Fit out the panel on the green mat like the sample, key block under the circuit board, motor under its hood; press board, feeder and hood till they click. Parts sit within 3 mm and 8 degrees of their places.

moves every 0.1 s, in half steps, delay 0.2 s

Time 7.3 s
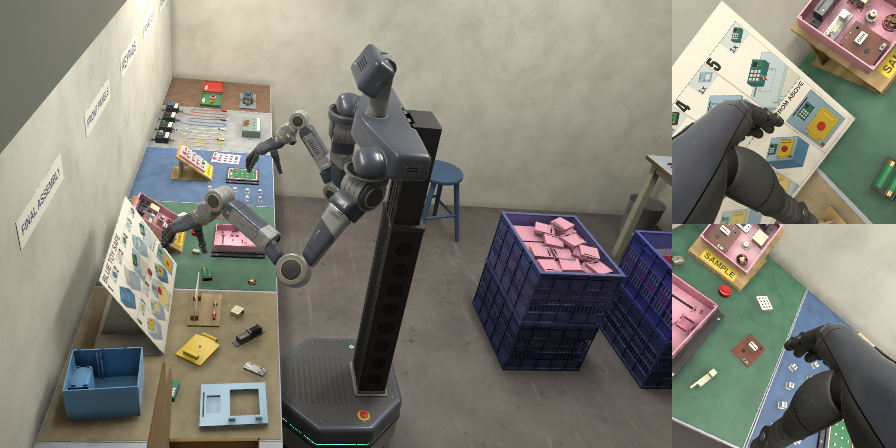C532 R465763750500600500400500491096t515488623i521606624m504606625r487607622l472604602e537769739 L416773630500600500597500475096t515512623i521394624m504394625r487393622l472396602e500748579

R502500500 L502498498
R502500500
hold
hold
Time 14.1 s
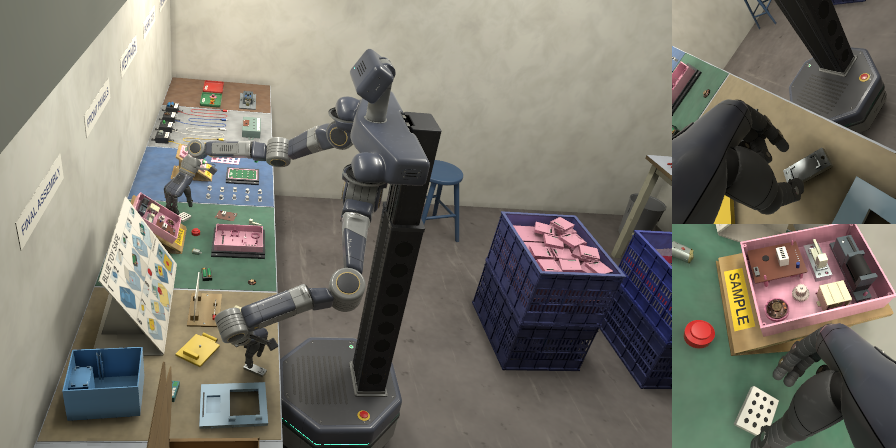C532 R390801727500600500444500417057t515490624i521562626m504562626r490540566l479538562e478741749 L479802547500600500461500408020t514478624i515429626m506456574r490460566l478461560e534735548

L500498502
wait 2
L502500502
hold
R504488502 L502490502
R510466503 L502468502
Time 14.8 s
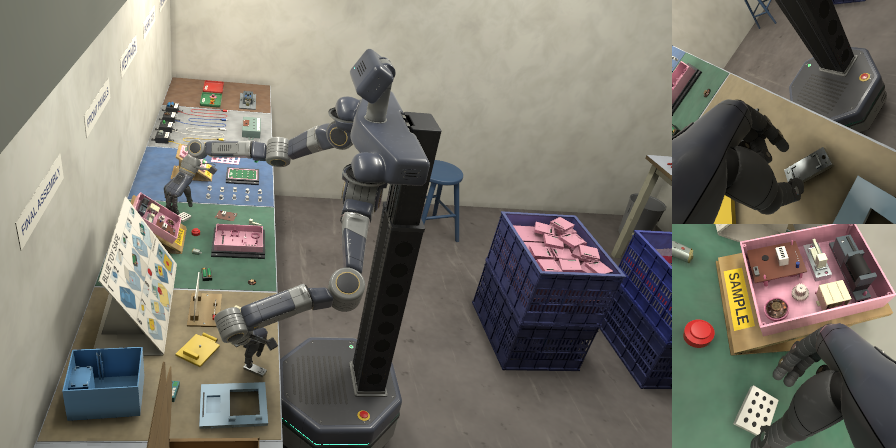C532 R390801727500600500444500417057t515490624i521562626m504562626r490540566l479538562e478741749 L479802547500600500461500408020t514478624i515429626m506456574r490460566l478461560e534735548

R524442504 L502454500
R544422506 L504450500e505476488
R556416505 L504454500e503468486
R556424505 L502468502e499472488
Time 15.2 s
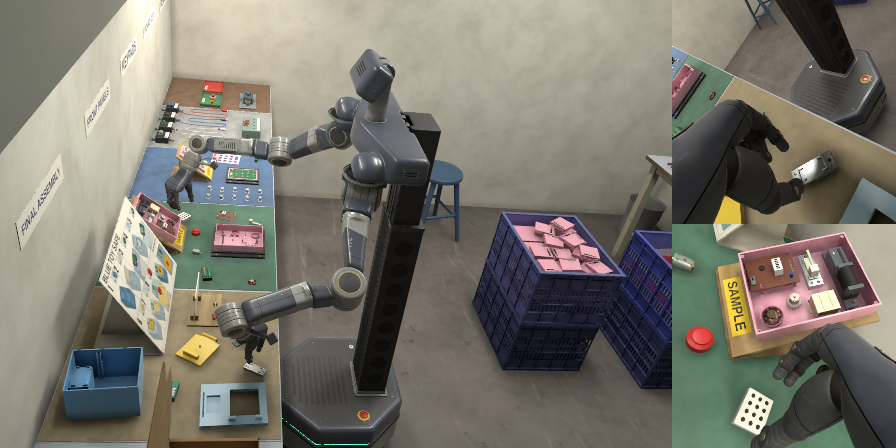C532 R392794727500600500445500417057t515490624i521562626m504562626r490540566l479538562e480742752 L478796547500600500461500408020t514478624i515429626m506456574r490460566l478461560e535734547

R546444504 L502484502e497484494
R530464505
R518480504
hold
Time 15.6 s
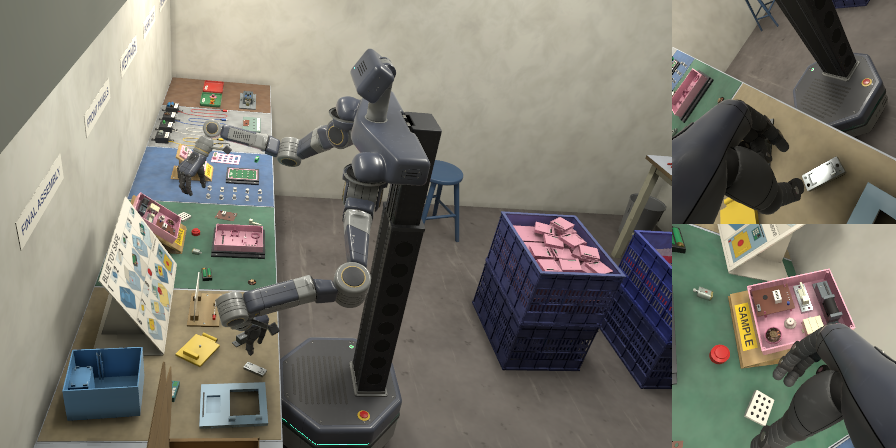C532 R403778728500600500444500417057t515490624i521562626m504562626r490540566l479538562e489745760 L479789547500600500461500408020t514478624i515429626m506456574r490460566l478461560e536728545

hold
hold
hold
hold
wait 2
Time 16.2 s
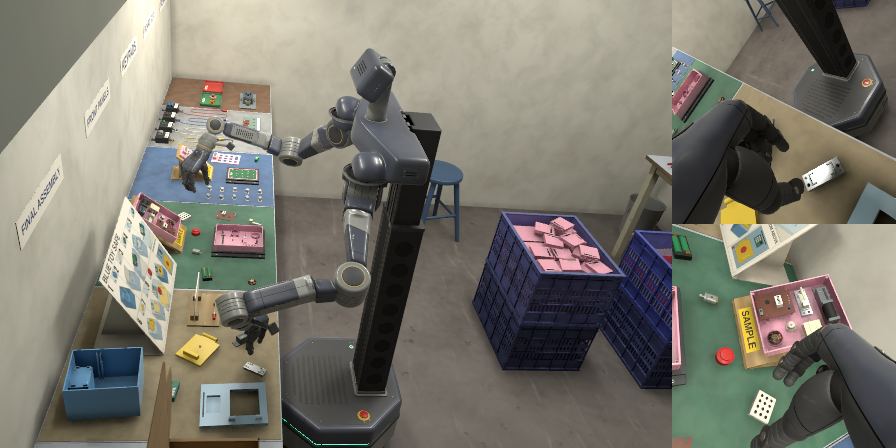C532 R405776729500600500445500417057t515490624i521562626m504562626r490540566l479538562e490745761 L479789547500600500461500408020t514478624i515429626m506456574r490460566l478461560e536728545

B499499504
B495494515
B490486532
L506496503 B486479548
B483474559
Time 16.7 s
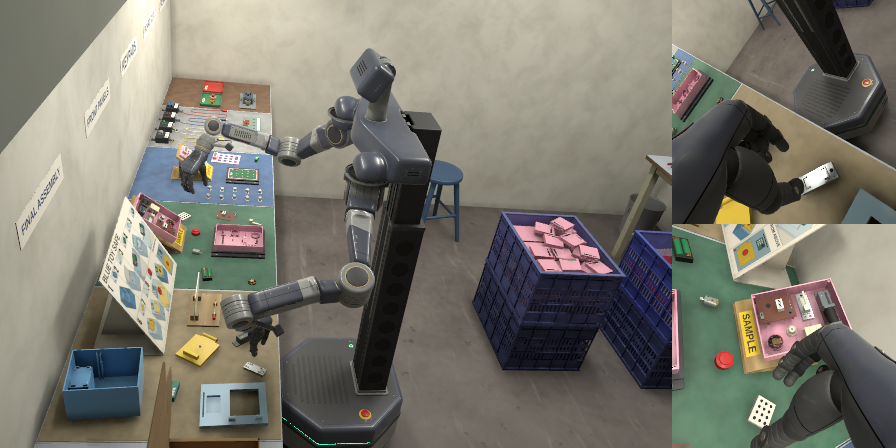C532 R404776725500600500447501415057t515490624i521562626m504562626r490540566l479538562e489745760 L483790546500600501464501407020t514478624i515429626m506456574r490460566l478461560e539728545

B481472563
B482473561
B485477552
B489483539
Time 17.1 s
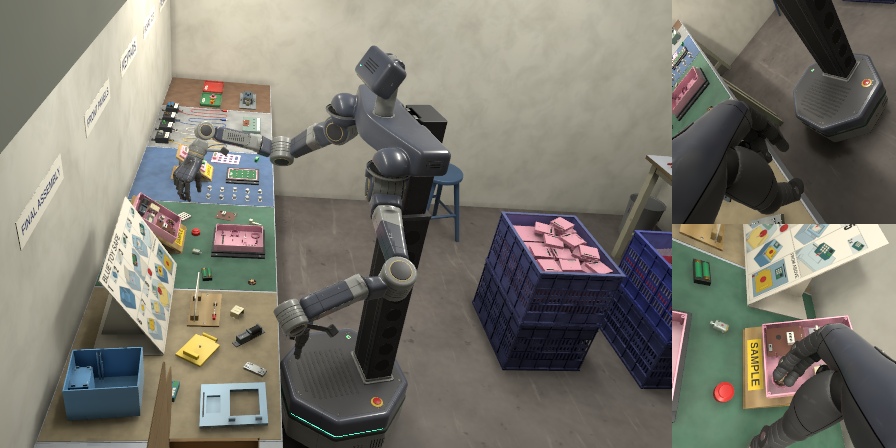C532 R403776710500600500463500407057t515490624i521562626m504562626r490540566l479538562e480745759 L513789547500600500481500402020t514478624i515429626m506456574r490460566l478461560e566728555

B493491523
hold
hold
hold
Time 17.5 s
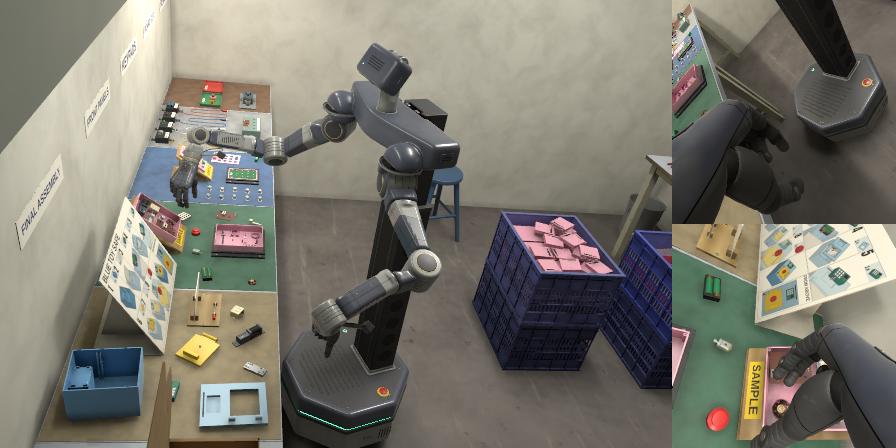C532 R403776701500600500473500404057t515490624i521562626m504562626r490540566l479538562e474745757 L529789550500600500491500400020t514478624i515429626m506456574r490460566l478461560e584728565

hold
hold
hold
hold
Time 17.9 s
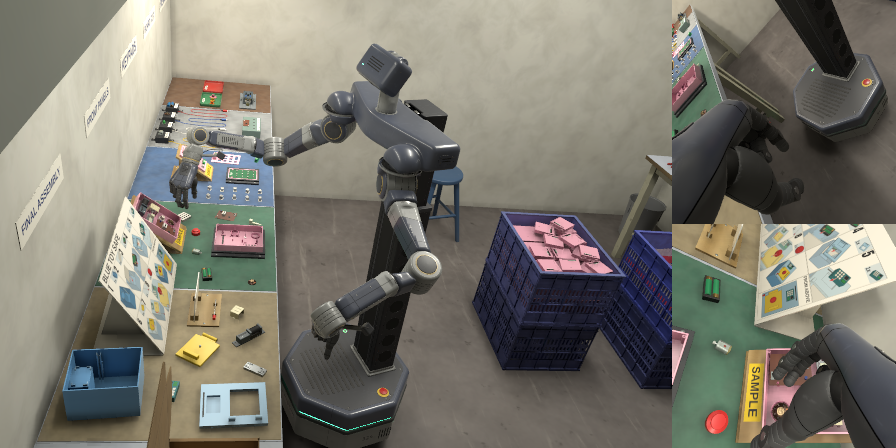C532 R403776700500600500473500404057t515490624i521562626m504562626r490540566l479538562e474745757 L529789549500600500491500400020t514478624i515429626m506456574r490460566l478461560e584728565

hold
L485500500500472500500
L468502499500444500500
L460504498500432500500
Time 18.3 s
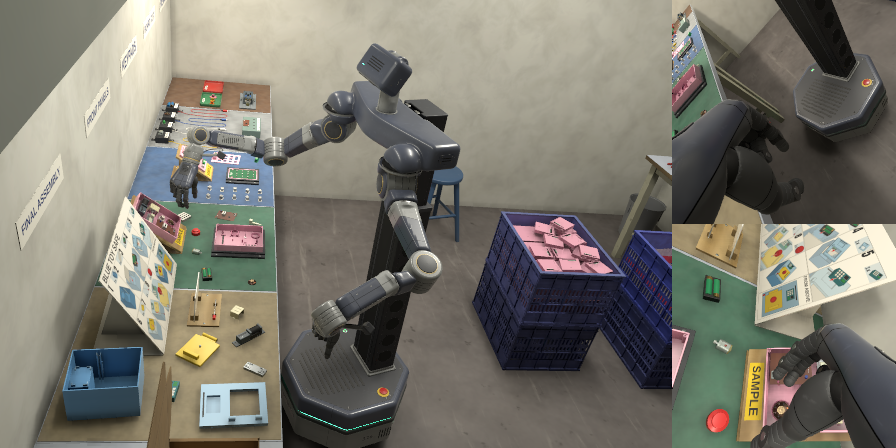C532 R403776700500600500473500404057t515490624i521562626m504562626r490540566l479538562e474745757 L528789550500600500493500400020t514478624i515429626m506456574r490460566l478461560e584728565

L458504497500430500500e518520514
L455502498499426502500e523520516
L455504498499424502500e527526522
L455504498500424500500
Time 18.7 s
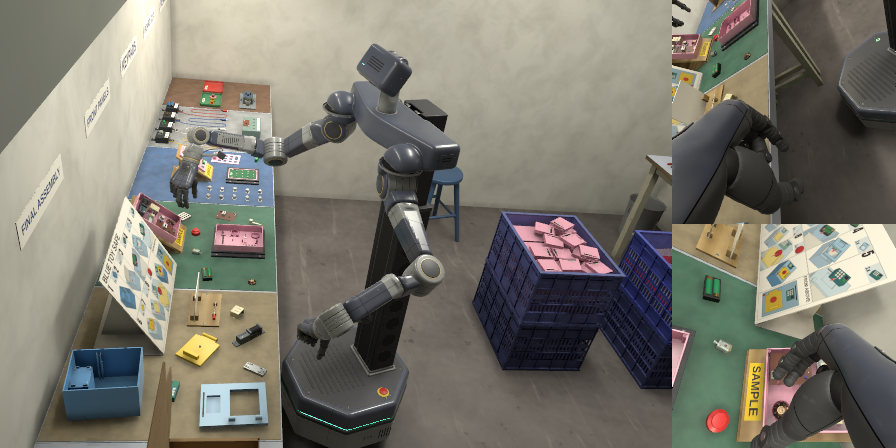C532 R403776700500600500473500404057t515490624i521562626m504562626r490540566l479538562e474745757 L519790549500600500544500410020t514478624i515429626m506456574r490460566l478461560e587733568

L455504498500422500500
L455504498499422502500
L456506497497424501500e518524523
L455506498498424499500e512516518
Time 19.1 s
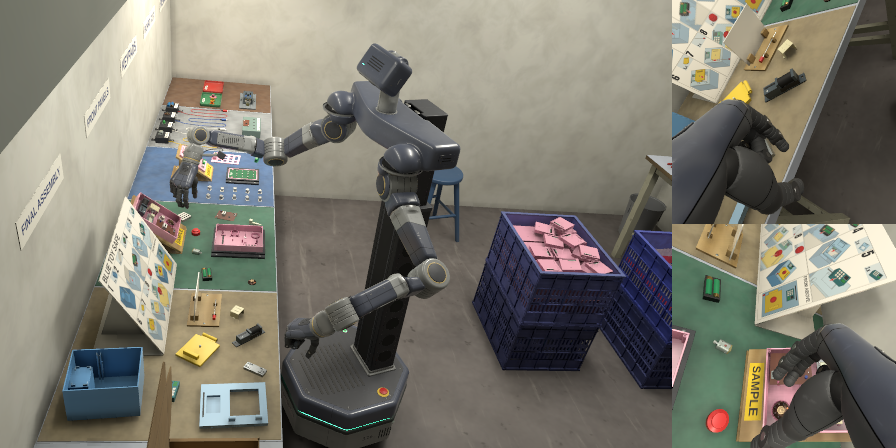C532 R403776700500600500473500404057t515490624i521562626m504562626r490540566l479538562e474745757 L509792548500600500586500449020t514478624i515429626m506456574r490460566l478461560e592739573

L455506498500422500500e502518516
L455508498499422502500e492520514
L455508498499422502500e478524510
L452508499500424500500e461532510
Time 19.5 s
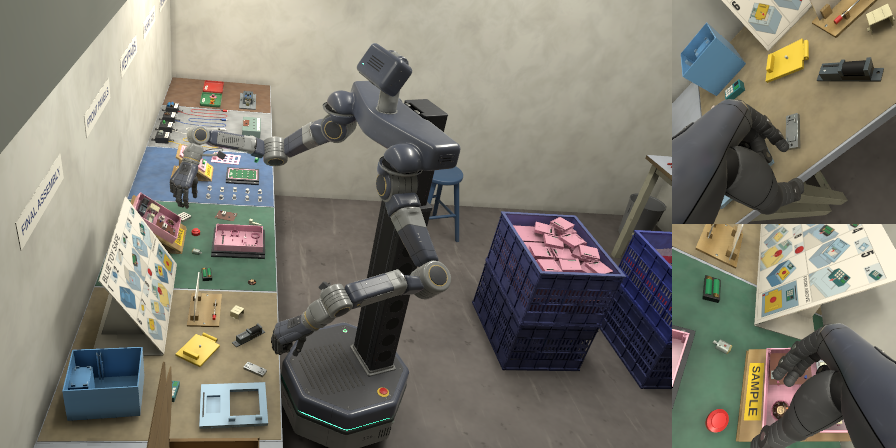C532 R403776700500600500473500404057t515490624i521562626m504562626r490540566l479538562e474745757 L499793547501600500600499506020t514478624i515429626m506456574r490460566l478461560e595744578

L453510498500422500500e443538511
L453514498498422499500e429536513
L455516498498424499500e421530512
L464520498498432499500e423520507
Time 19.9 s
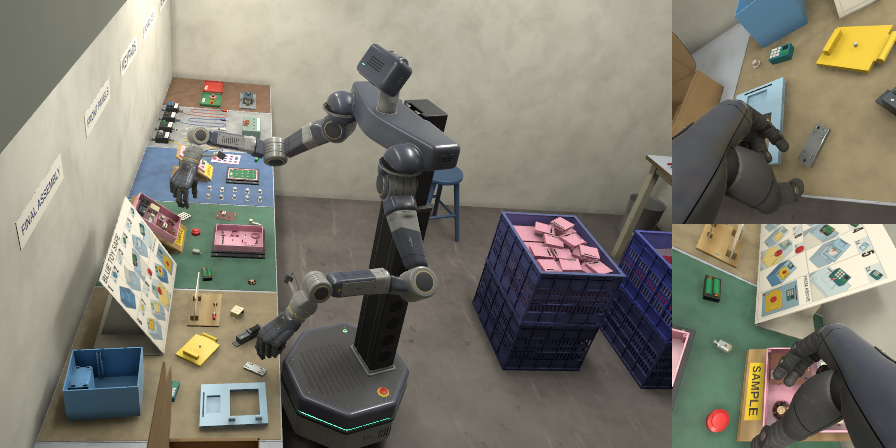C532 R403776700500600500473500404057t515490624i521562626m504562626r490540566l479538562e474745757 L488795546500600501580500560020t514478624i515429626m506456574r490460566l478461560e587750580

L472520499500444500500
L481518499500464500500
L491516501498482499500
L500510500498492499500
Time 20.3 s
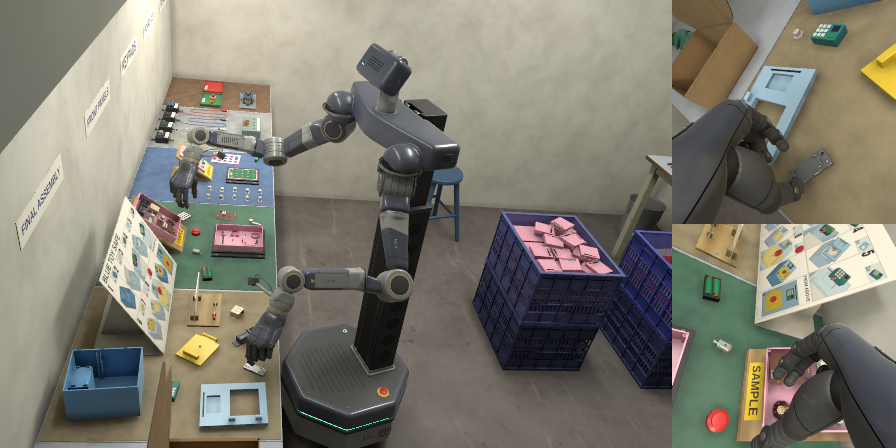C532 R403776700500600500473500404057t515490624i521562626m504562626r490540566l479538562e474745757 L480800546499600500546500589020t514478624i515429626m506456574r490460566l478461560e572755582

L502502501500498500500
hold
L502498501
L502500501
L504512502
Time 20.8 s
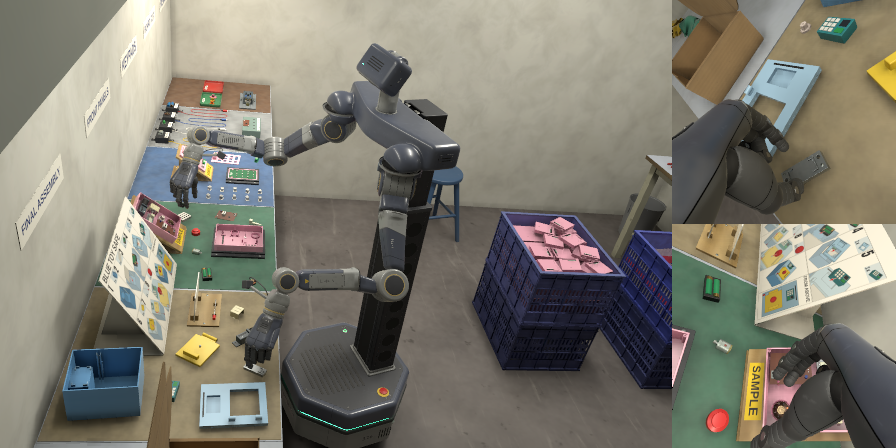C532 R403776700500600500473500404057t515490624i521562626m504562626r490540566l479538562e474745757 L479801546500600500541500591020t514478624i515429626m506456574r490460566l478461560e569756583

L504526500
L504532500
L504532502
L501526503
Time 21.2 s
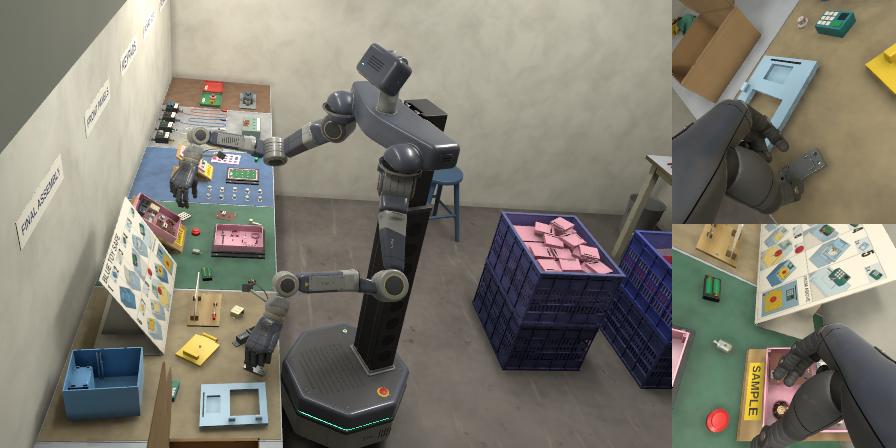C532 R403776700500600500473500404057t515490624i521562626m504562626r490540566l479538562e474745757 L480805545500600500541500591020t514478624i515429626m506456574r490460566l478461560e569757584

L502514501
L502506501
Li500499500
Lt501500500
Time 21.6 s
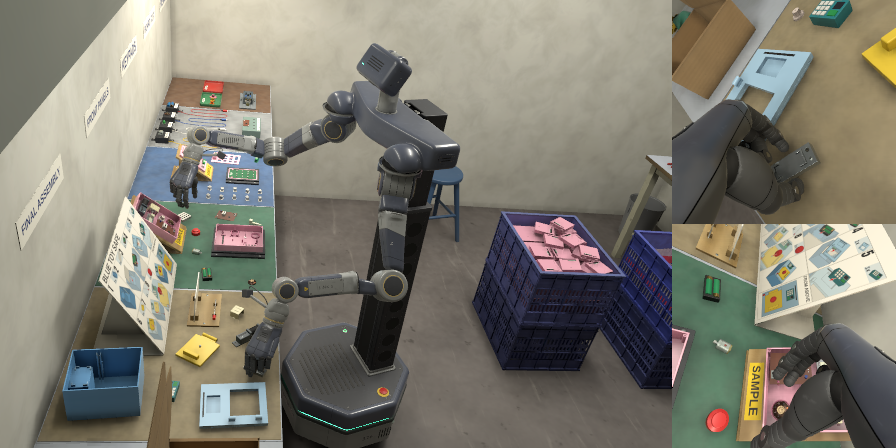C532 R403776700500600500473500404057t515490624i521562626m504562626r490540566l479538562e474745757 L480810546500600500541500591020t515478624i515430625m506456574r490460566l478461560e569758586

Li500499500
Lt501496500i500504500
hold
L502502501i500505500
Lt500495500i500506500
L502500505t500496500i500506500
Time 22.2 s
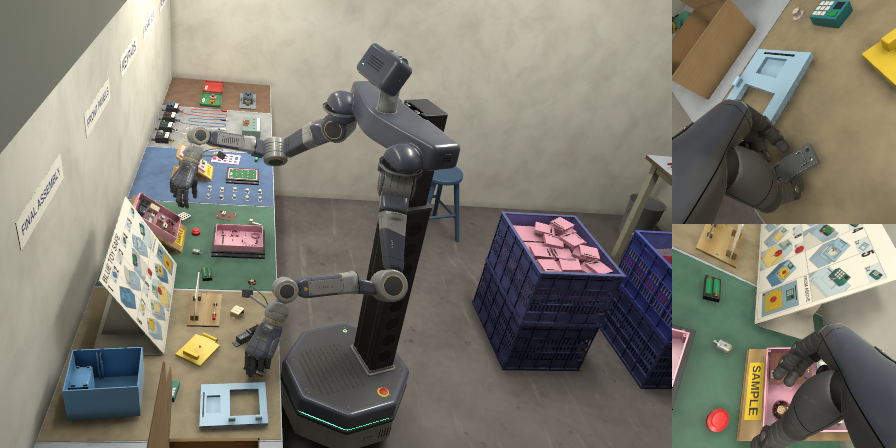C532 R403776700500600500473500404057t515490624i521562626m504562626r490540566l479538562e474745757 L479809545500600500541501591017t515476624i515430626m506457574r490460566l478461560e569758586

L501482518501502498500t500496500i501507500e499494491
L496460535501506498500t500496500i501507500
L486446564500514500500t500497499i500504499
L479448595500520500500t501492498i501509497m500500498r500500498l501500498
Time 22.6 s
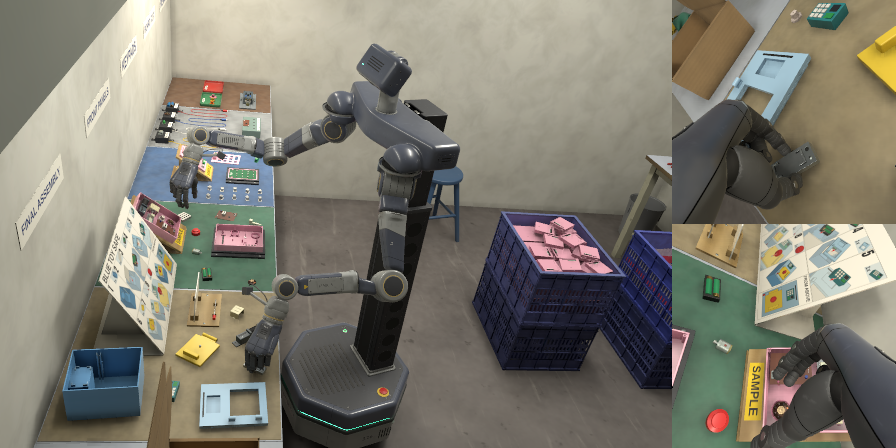C532 R403776700500600500473500404057t515490624i521562626m504562626r490540566l479538562e474745757 L479807548500600500542500591011t515472625i515436626m506457574r490460566l478461560e569758585

L475456615500524500500t501486496i502513495m500500497r500500497e485502505
L473466621502526501500t501485495i502514495l501500497e480500502
L474472624502526501500t501484496m500500497r500500497e470502505
L474478624501526498500m500500497r500500497l501500497e462502508
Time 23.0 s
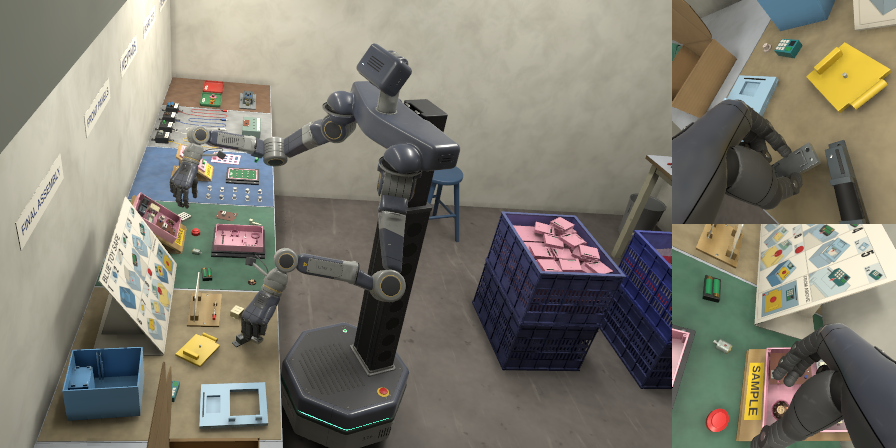C532 R403776700500600500473500404057t515490624i521562626m504562626r490540566l479538562e474745757 L474797569500600499555501583010t515472624i516438625m506456572r490460564l479461558e568758586

L474480624501526498500m500500497r500500497e453500508
L472482623502526501500m500500497r500500497l500500498e448498510
L471484625502526501500m500500497r500500497l500500498e441496512
L471484625500526500500e433494515
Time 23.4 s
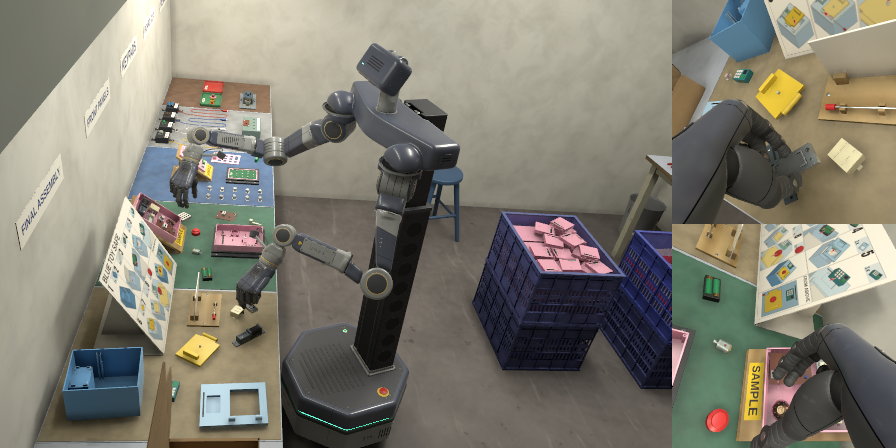C532 R403776700500600500473500404057t515490624i521562626m504562626r490540566l479538562e474745757 L468792596500600500571500571009t515471624i515438625m506456569r490460561l479461555e560759587

L474486624500526500500m500500497r500499498l500499498e429492520
L474490624502526501500e428488526
L474492624502526501500m500500497e426486532
L473492625500526500500m500499498r499499499l500499499e425484540
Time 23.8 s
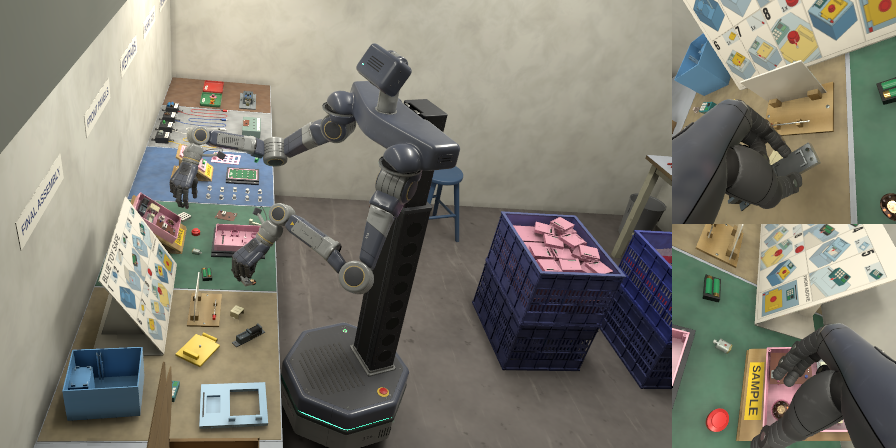C532 R403776700500600500473500404057t515490624i521562626m504562626r490540566l479538562e474745757 L461789624501600500583500555009t515471624i515438625m507456566r491460558l479460553e546758591

L473494625500526500500e426482547
L473498625502526501500e431480551
L474504624501526503500t502484495r500499499l500499499e435478557
L474510624501526503500e440478564
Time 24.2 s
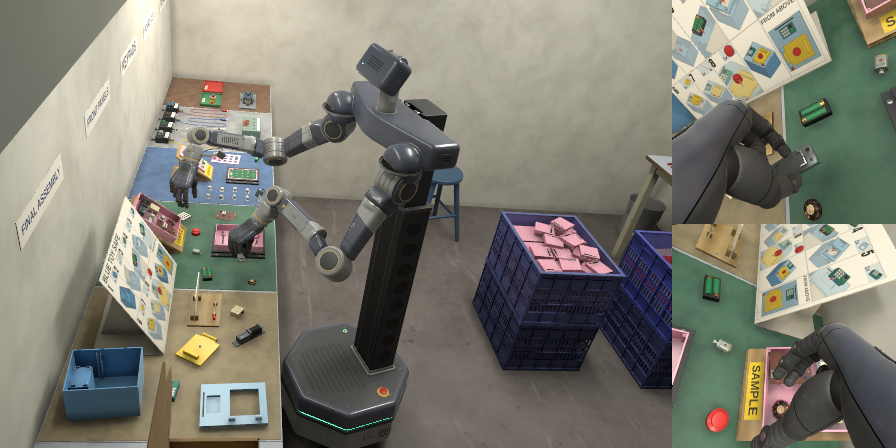C532 R403776701500600500473500404057t515490624i521562626m504562626r490540566l479538562e474745757 L455788651501600500593499538009t515471624i515438625m507455563r490459557l478459552e529754600

L475522622502526501500e449480570
L475532615502526501500e459482572
L480548594502522501500e473490563
L485558565501514503500e488498549
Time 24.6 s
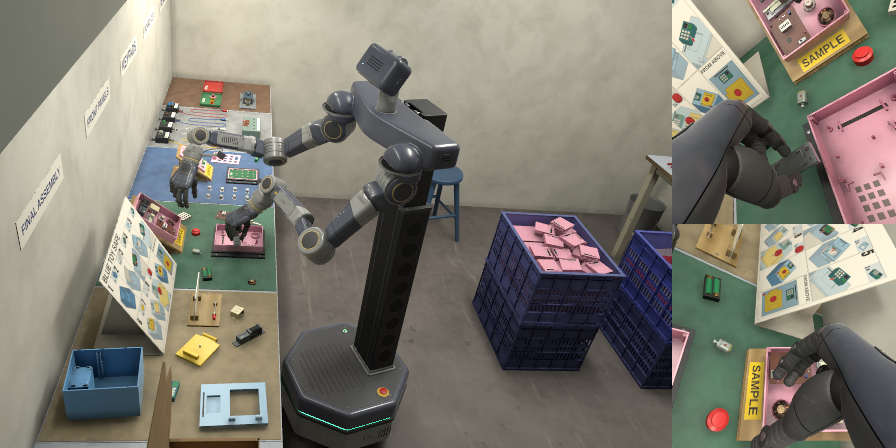C532 R403776701500600500473500404057t515490624i521562626m504562626r490540566l479538562e474745757 L448792679501600500598499519009t516471624i515437625m507455563r490458556l478458551e516749614

L492550534501508503500
L500534511
L503516499
hold
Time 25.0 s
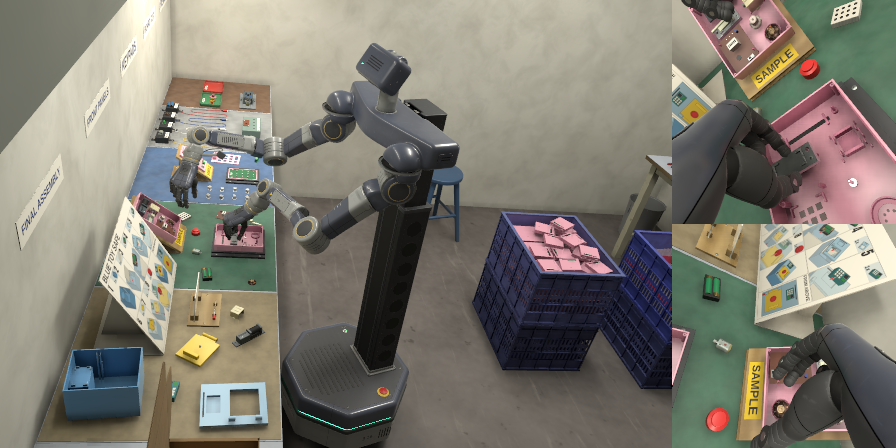C532 R403776701500600500473500404057t515490624i521562626m504562626r490540566l479538562e474745757 L445803692500600500600500509009t516471624i515437625m507455563r490458556l478458551e512748625

hold
L503500499
hold
hold
hold
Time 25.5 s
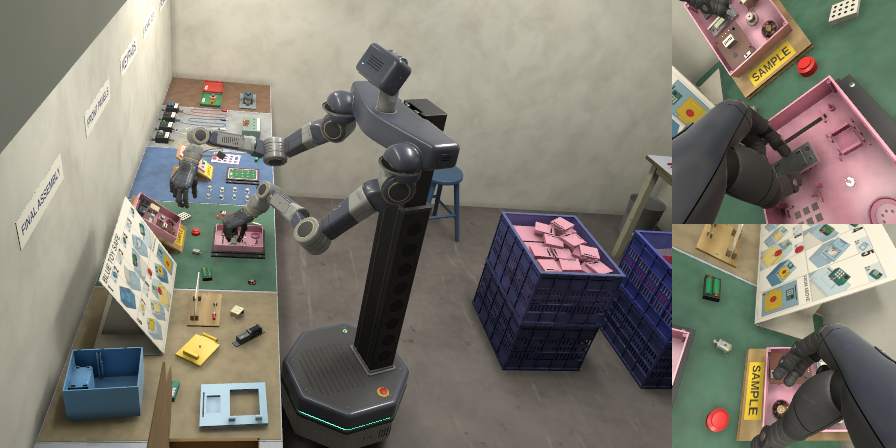C532 R403776701500600500473500404057t515490624i521562626m504562626r490540566l479538562e474745757 L445804691500600500600500509009t516471624i515437625m507455563r490458556l478458551e513749626

hold
L503498497
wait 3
L502500496
L502502496500502500500
L501504498
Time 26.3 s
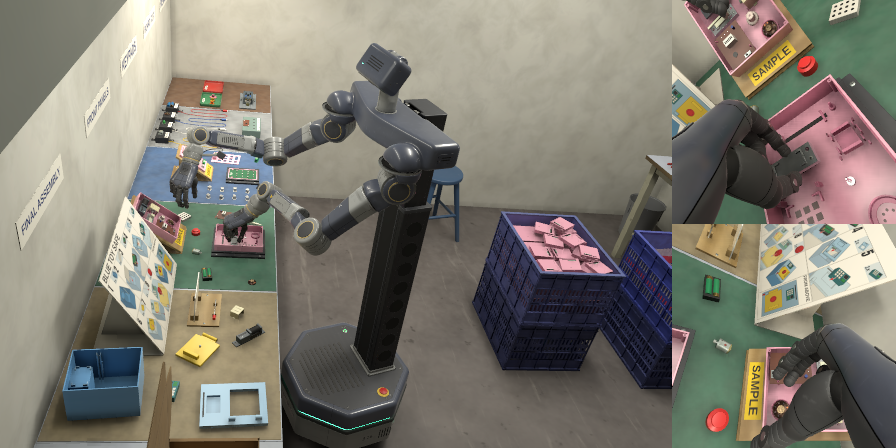C532 R403776701500600500473500404057t515490624i521562626m504562626r490540566l479538562e474745757 L445804691500600500600500509009t516471624i515437625m507455563r490458556l478458551e513749625

L501506498
L503508499
L503508499
L503506499
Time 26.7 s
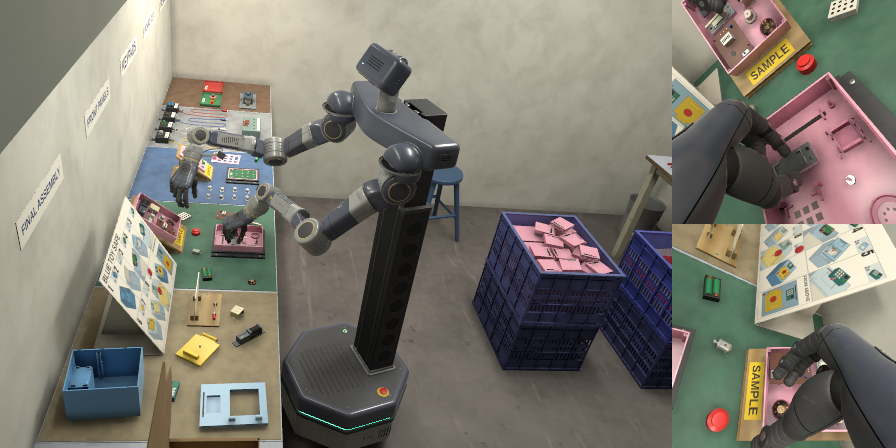C532 R403776701500600500473500404057t515490624i521562626m504562626r490540566l479538562e474745757 L445805691500600500600500509009t516471624i515438625m507455563r490458556l478458551e513749625

L503506499t501489497i502510497r500499500
Lt500494499i501506499m500500501r500500501l501501501
Lm500501503r500500502l501501502
Lr500501503l501501503
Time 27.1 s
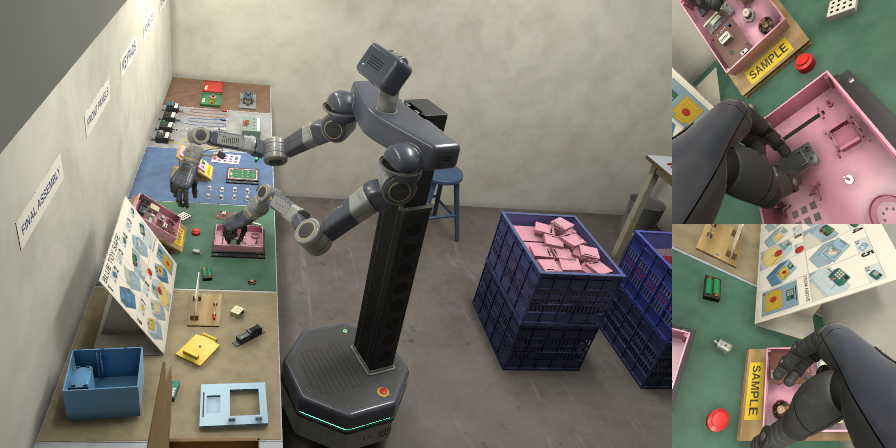C532 R403776701500600500473500404057t515490624i521562626m504562626r490540566l479538562e474745757 L445806691500600500600500508008t516470624i515438625m507455563r490458556l478458551e513749625

hold
Li501508498m500500502r500500502l500501502
L503496499m500500502
L503488499r500500501
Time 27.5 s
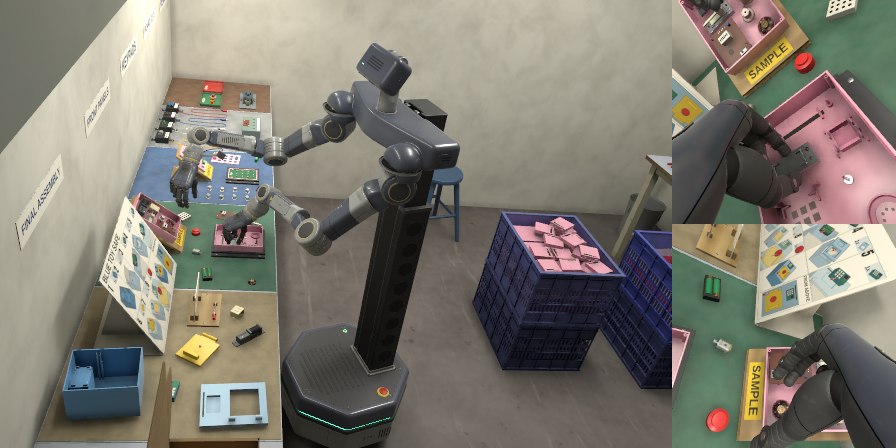C532 R403776701500600500473500404057t515490624i521562626m504562626r490540566l479538562e474745757 L445806691500600500600500508009t515470624i515437626m507456566r490459559l479459554e513749625

L503486499
L503486499t500495499i501508498
Lt500493498i501508498r500500499
Li501506498m500500499l500499499
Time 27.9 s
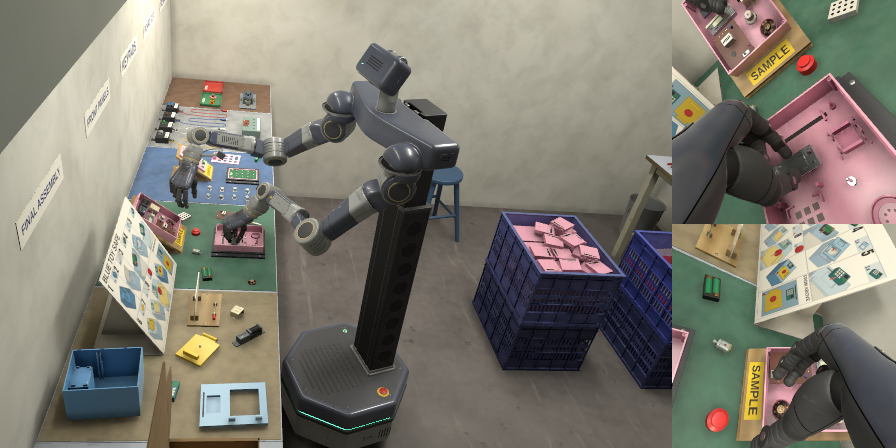C532 R402776701500600500473500404057t515490624i521562626m504562626r490540566l479538562e474745757 L445804691500600500600500509002t516466624i516441625m507456567r490459560l478460555e513749625

Lt501495499i501505499r500500498
Lt499502502i499498502m500500507r500501506l501501505
L503498499t499502502
Lt499500502i499499502
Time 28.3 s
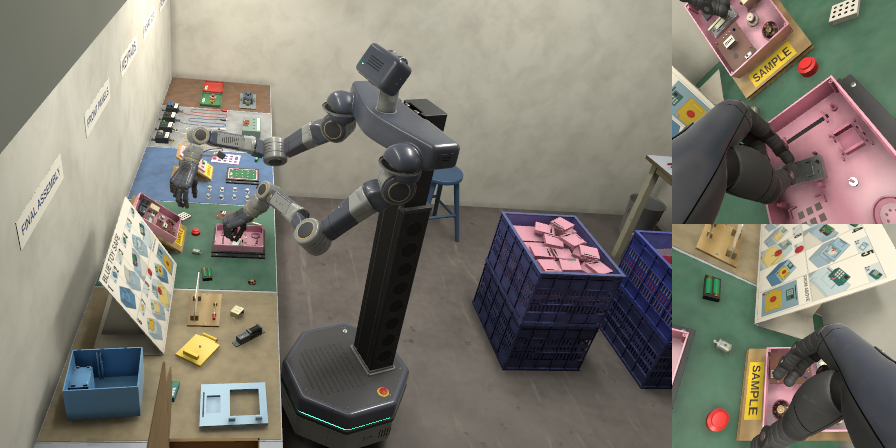C532 R403776701500600500473500404057t515490624i521562626m504562626r490540566l479538562e474745757 L445803691500600500600500509000t516461622i517448623m507456567r490459559l478459554e513749625

Lt500497501i500503501l500500502
Lt500495500
Lt500497499
L503496499500502500500t500494498i501506498m500500499l500500499
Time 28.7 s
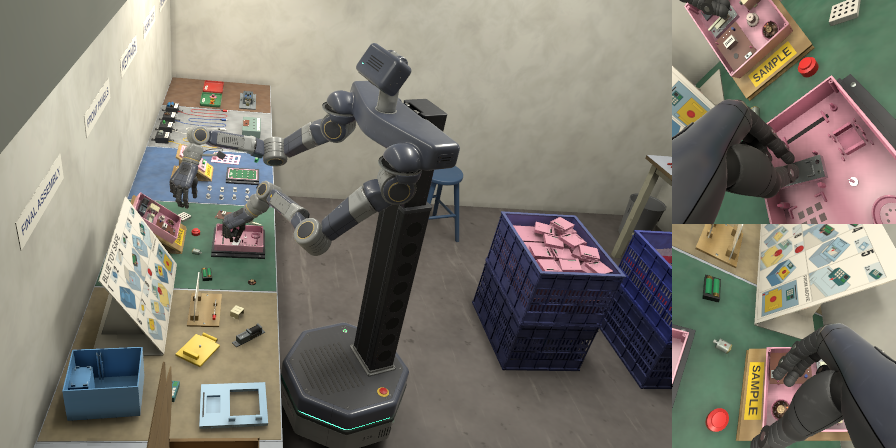C532 R403776701500600500473500404057t515490624i521562626m504562626r490540566l479538562e474745757 L445803691500600500600500509000t515461625i516447626m507456574r490460566l479461560e513749625

L504486500500510500500t500499499i500501499
L509474499500522500500t500509500i499490500l501500500
L511472500500526500500t500517500i498482500m500500501l500500501
L509476499500526500500t500517500i498482500
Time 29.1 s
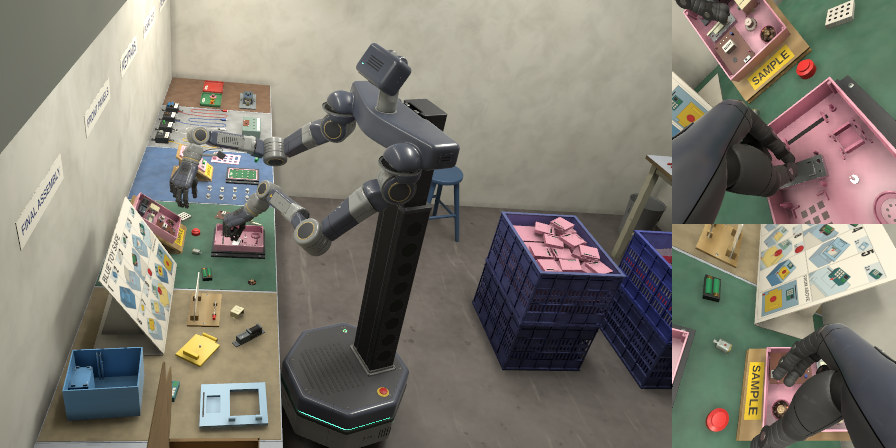C532 R403776701500600500473500404057t515490624i521562626m504562626r490540566l479538562e474745757 L446801691500600500600500503000t515460624i516447625m507456574r490460566l479461559e513749624

L506488500500520500500i499489500
L504498500502510501500
L504502500502504501500
hold
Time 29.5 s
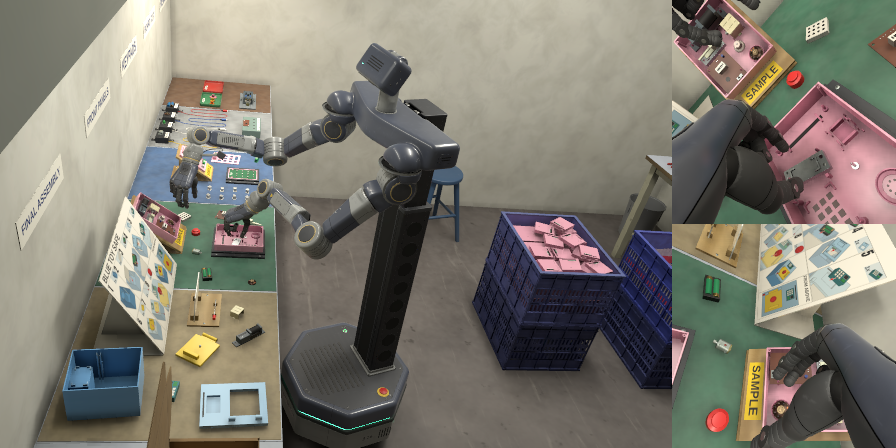C532 R403776700500600500473500404057t515490624i521562626m504562626r490540566l479538562e474745757 L447798691500600500599500486019t515477624i515429626m507456575r490460566l478461560e513748619

hold
hold
L503512499
L504526500
L504532502
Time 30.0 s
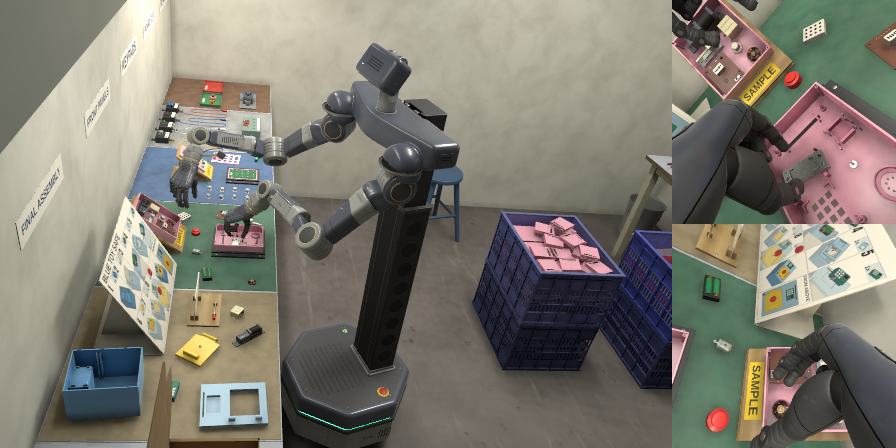C532 R403776701500600500473500404057t515490624i521562626m504562626r490540566l479538562e474745757 L447798691500600500599500485020t515478624i515429626m507456575r490460566l478461560e514749619

L503530499
L503522499e498500504
L503514499
hold
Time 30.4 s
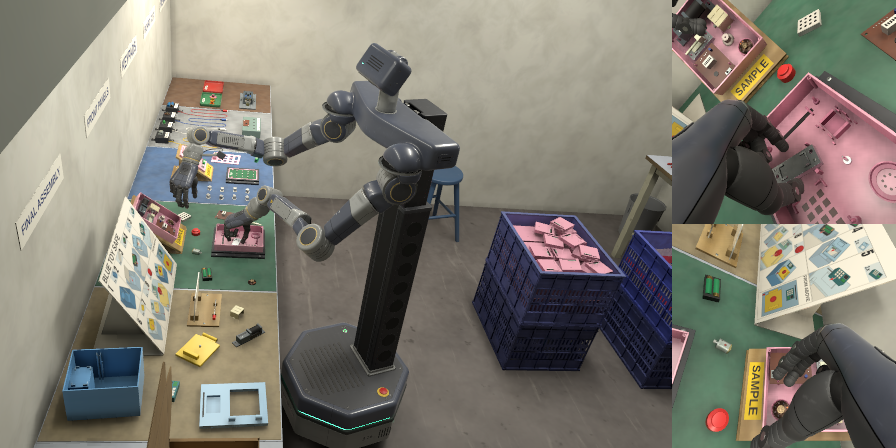C532 R403776701500600500473500404057t515490624i521562626m504562626r490540566l479538562e474745757 L447805691500600500599500486020t515478624i515429626m507456575r490460566l478461560e515751620

hold
hold
L503500499t500495500i500506500
L501502498
Li500506500
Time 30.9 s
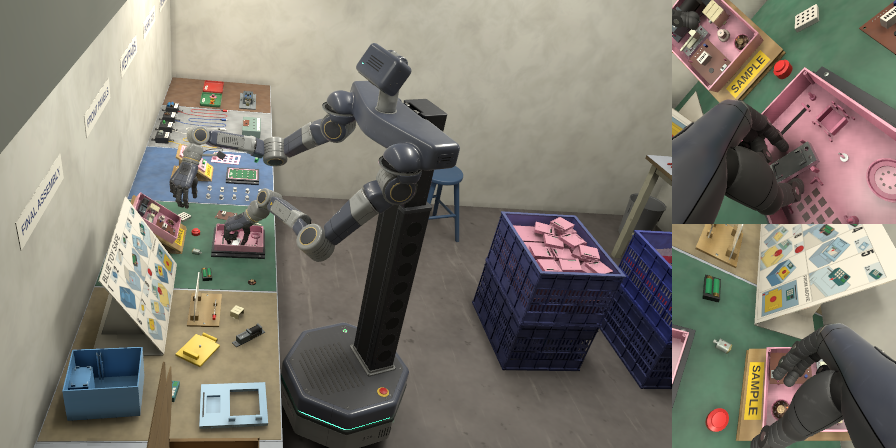C532 R403776701500600500473500404057t515490624i521562626m504562626r490540566l479538562e474745757 L447807691500600500599500486020t515478624i515429626m507456575r490460566l478461560e515750620

Lt500496500i501507499
Li501507499
Lt500496500i501506500
L503500499t500497499i500504499m499500499l501500499
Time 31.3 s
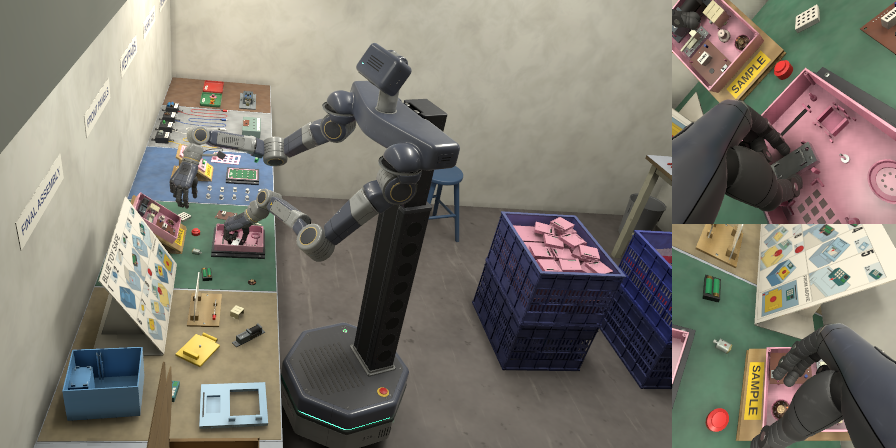C532 R403776701500600500473500404057t515490624i521562626m504562626r490540566l479538562e474745757 L447807691500600500599500486012t515473624i515435626m507456575r490460566l478461560e515750620

L503498499t501492498i501509497m500500497r500500498l501500498
L503494499t501486496i502514495r500500497l501500497
L503488499m500500497
L503484499t501485496i502513496m500500497r500500497l500500497
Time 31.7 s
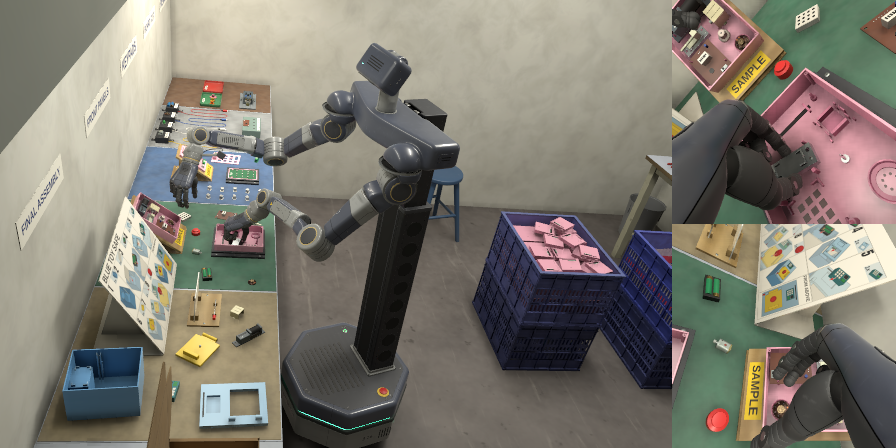C532 R403776701500600500473500404057t515490624i521562626m504562626r490540566l479538562e474745757 L447807691500600500599500486011t515473624i515437625m506456574r490460565l479461559e515750620

L503486499500498500500m500500497r500500497
L500488500500486500500m500500497l500500498
L497492501500476500500m500500497r500500497l501499498
L496496500500470500500
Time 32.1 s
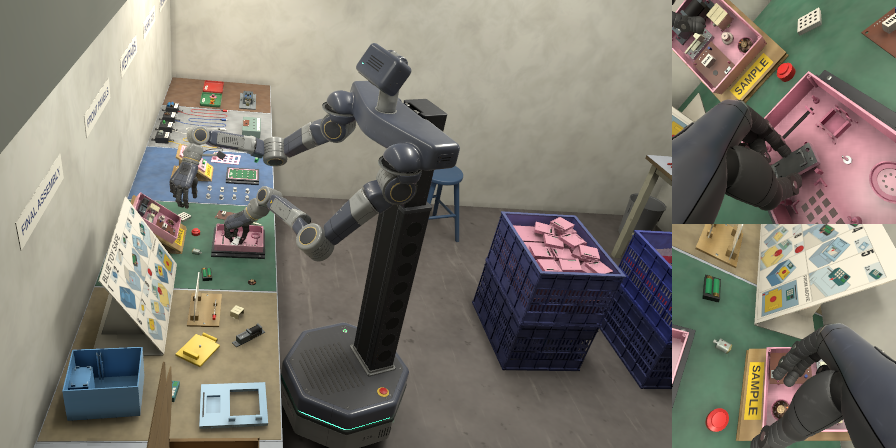C532 R403776701500600500473500404057t515490624i521562626m504562626r490540566l479538562e474745757 L447804691500600500599500486010t515472624i515438625m507456570r490460561l479461556e515750619

L496498500499470502500t502486496m500500497r500499497l500499498
L498500499499482502500
Lm500500497l500500498
Lm500500497r499499498l500499498
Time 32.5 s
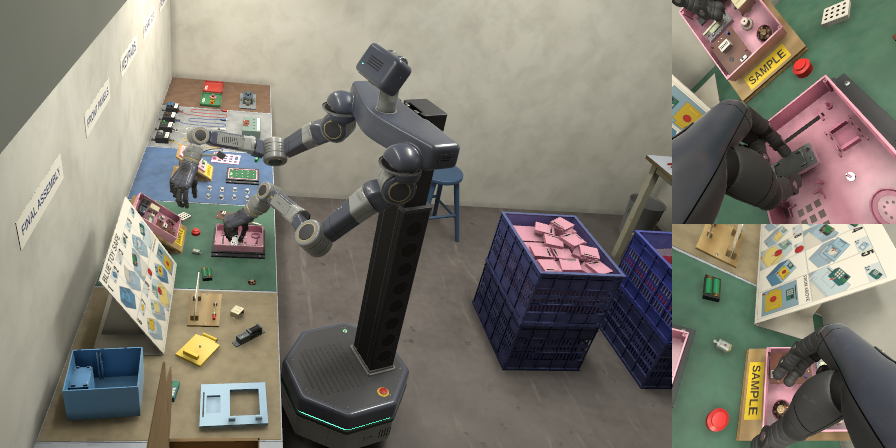C532 R403776701500600500473500404057t515490624i521562626m504562626r490540566l479538562e474745757 L446804691500600500600500507010t515472624i515438625m507456567r491460559l479460553e514750625

hold
hold
Lm500499500r500498499
hold
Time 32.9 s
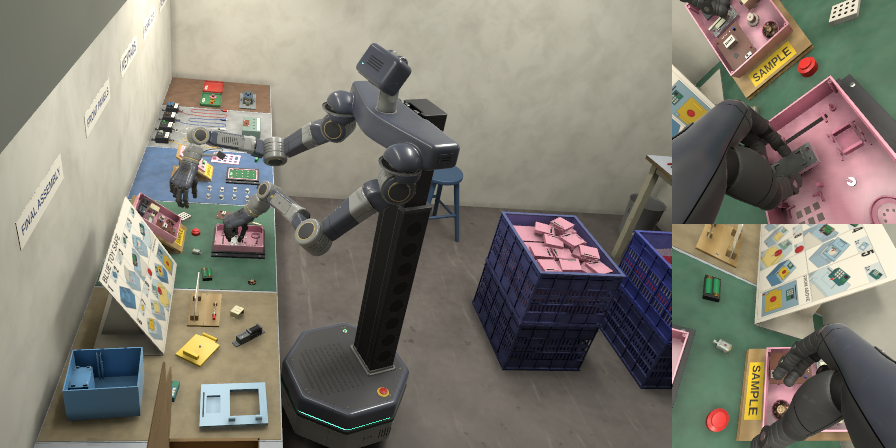C532 R403776701500600500473500404057t515490624i521562626m504562626r490540566l479538562e474745757 L445804691500600500600500509010t515472624i515438625m507455563r490458556l478458551e513750626

L502500501498500499500
hold
L501504498
L503506499
L503508499
L503508499
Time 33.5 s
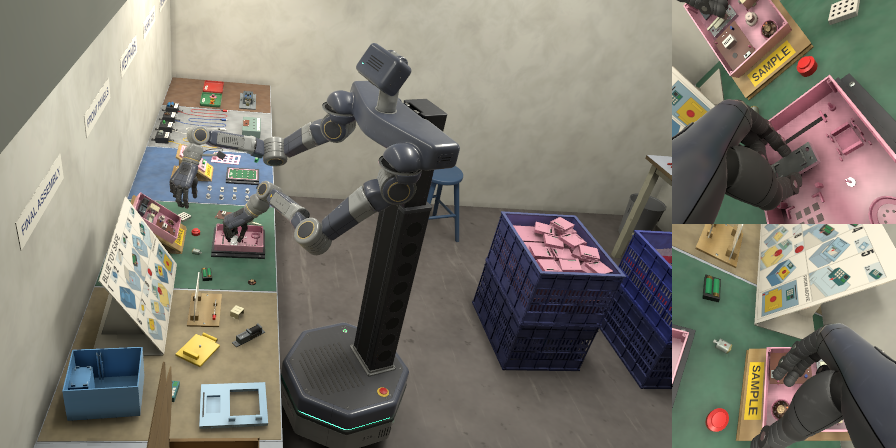C532 R403776701500600500473500404057t515490624i521562626m504562626r490540566l479538562e474745757 L445804691500600499600500509010t515472624i515438625m507455563r490457555l478458551e513749626

L503506499
L503504499
hold
hold
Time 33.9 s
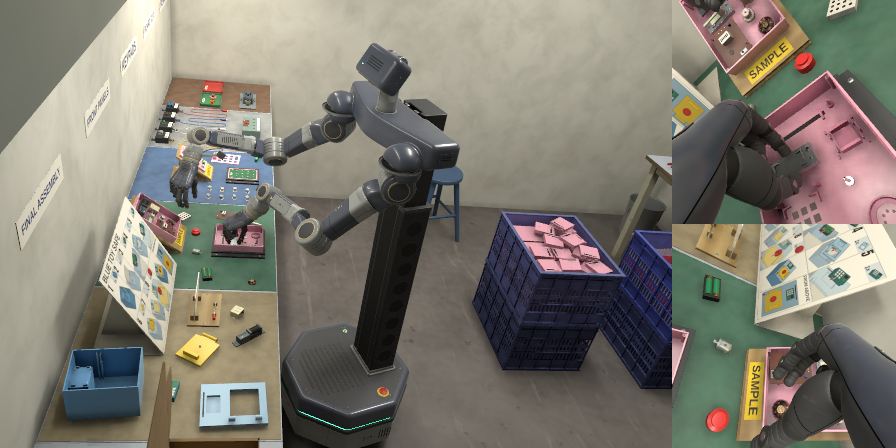C532 R403776701500600500473500404057t515490624i521562626m504562626r490540566l479538562e474745757 L445806691500600499600500509010t515472624i515438625m507455563r490457555l478458551e514750626

hold
R494512519500506500500 Lt501493498i501507498
R483526541500514500500 Lt501500500i500501500
R474540561500520500500 Lt500501500i500498500
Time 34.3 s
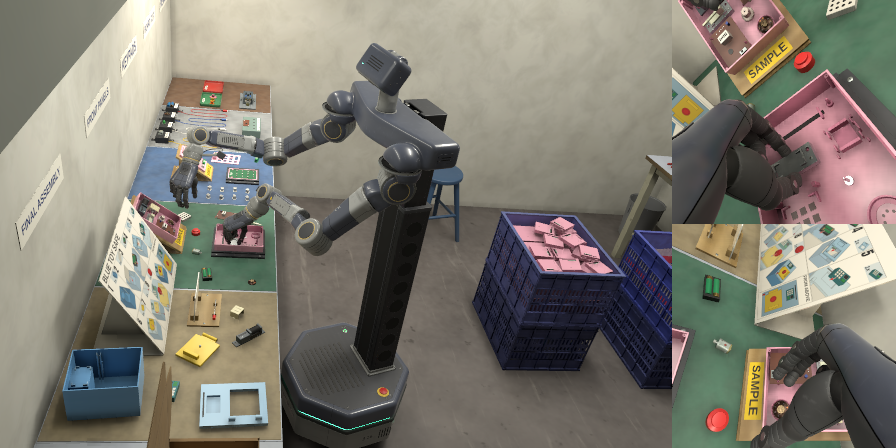C532 R402776701500600500472500404057t515490624i521562626m504562626r490540566l479538562e474745757 L445806691500600499600500509010t515472624i515438625m507455563r490457555l478458551e514750627

R468550571499524502500 Lt500502500i500497500
R465560577499526502500 Lt500503500i500496500
R468564571502526501500 L503496497t500504500
R477556555502520501500 L510478487500502500500t500502500i500496500m500501503r500502502l500501502
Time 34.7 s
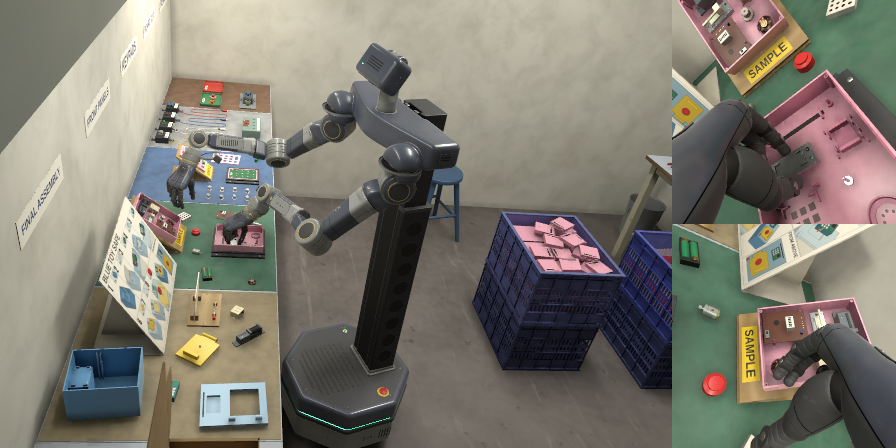C532 R396787715500600499457500410057t515490624i521562626m504562626r490540566l479538562e477747759 L445806691500600499600500509014t515474624i515435625m507455563r490457555l478458551e514750627

R484546537501512503500 L516458472500506500500m500501506r500501504l500501503e502496464
R493532517501506503500 L526444448500510500500r500502507l501503504e513498438
R500518504502504501500 L538436427501514498500m499500506l501501505e527504420
R503506499 L545434415501516498500m499501505r500501503e541508413
